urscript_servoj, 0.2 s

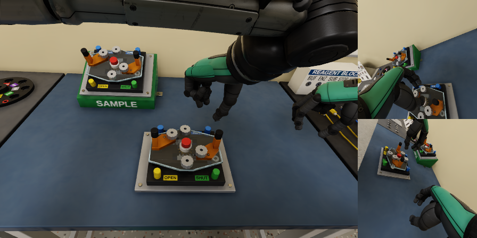R joints 144 118 -109 123 104 -84 -29, 358 -406 108, 0 1 -100, 77 64 1, 33, tips 15 23 124, 23 71 125, 7 71 125, -10 40 66, -21 39 60. L joints 125 -9 -89 91 76 -102 111, 418 -169 159, 5 0 -100, -97 -25 -5, 31, tips 15 -24 125, 24 -70 125, 6 -69 126, -10 -40 65, -21 -39 59. Torso joints 181. Base. Head -16 32. Camera 174 -24 380, 69 -23 -68, -26 -96 5
servoj([2.5156, 2.0604, -1.9042, 2.1433, 1.8151, -1.4688, -0.5139]) # right
rq_move(168) # right
set_thumb([0.015, 0.023, 0.124]) # right
set_index([0.023, 0.071, 0.125]) # right
set_middle([0.007, 0.071, 0.125]) # right
set_ring([-0.010, 0.040, 0.066]) # right
set_little([-0.021, 0.039, 0.060]) # right
servoj([2.1779, -0.1529, -1.5581, 1.5874, 1.3189, -1.7816, 1.9402]) # left
rq_move(173) # left
set_thumb([0.015, -0.024, 0.125]) # left
set_index([0.024, -0.070, 0.125]) # left
set_middle([0.006, -0.069, 0.126]) # left
set_ring([-0.010, -0.040, 0.065]) # left
set_little([-0.021, -0.039, 0.059]) # left
set_torso([0.181])
set_base([0.000, 0.000, 0.0000])
set_head([-0.2728, 0.5576])

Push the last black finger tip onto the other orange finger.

rq_move(167) # right
set_index([0.023, 0.070, 0.125]) # right
servoj([2.1213, -0.1872, -1.6164, 1.4569, 1.3518, -1.8960, 2.1278]) # left
rq_move(172) # left
set_middle([0.006, -0.070, 0.126]) # left
set_ring([-0.010, -0.040, 0.066]) # left
set_base([0.000, 0.000, -0.0002])
set_head([-0.2755, 0.5563])
